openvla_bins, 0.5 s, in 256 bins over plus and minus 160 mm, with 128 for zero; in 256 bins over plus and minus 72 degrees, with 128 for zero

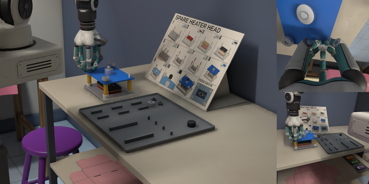R -194 -101 1803, -1 93 36, -98 -7 17, 24, tips 0 -20 148, 19 -6 148, 12 16 148, -11 16 147, -19 -5 148. Base. Camera 645, 1 -93 -36

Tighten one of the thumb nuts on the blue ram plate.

127 128 128 128 220 163 8 128 147 115 103 136 110 113 107 109 141 110 109 153 136 108 128 128 128
